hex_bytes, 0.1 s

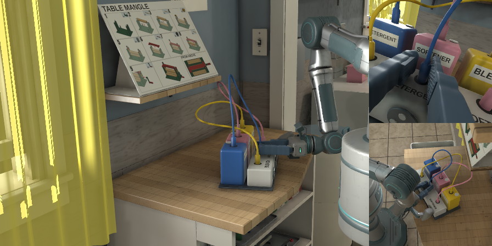R 234 506 1594, -100 0 -2, -2 0 100, 21. Base. Camera 596, -1 25 97, 100 4 0

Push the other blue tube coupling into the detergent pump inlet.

81F809794800800800BCA800800800
